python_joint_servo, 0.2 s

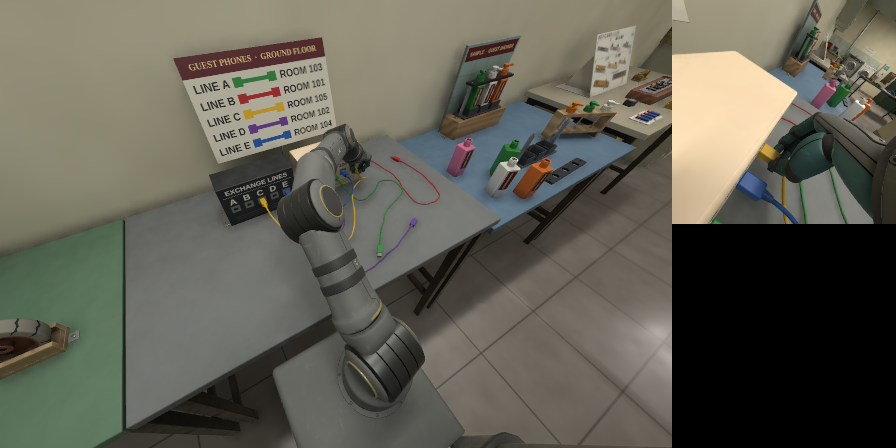R joints -12 49 -56 75 14 42 66, 572 -285 69, 29 -1 -96, 0 -100 0, 7, tips 13 27 104, 17 49 105, 4 45 105. Torso joints 450. Base. Camera 4 119 580, 57 -32 -75, -49 -87 0
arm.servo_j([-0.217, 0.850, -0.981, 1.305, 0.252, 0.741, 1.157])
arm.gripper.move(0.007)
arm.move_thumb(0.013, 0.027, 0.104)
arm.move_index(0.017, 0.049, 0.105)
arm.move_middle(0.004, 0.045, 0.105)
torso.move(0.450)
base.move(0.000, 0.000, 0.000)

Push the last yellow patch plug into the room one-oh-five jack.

arm.servo_j([-0.219, 0.833, -0.975, 1.332, 0.258, 0.710, 1.144])
arm.move_thumb(0.013, 0.026, 0.104)
arm.move_index(0.017, 0.050, 0.105)
arm.move_middle(0.004, 0.046, 0.105)
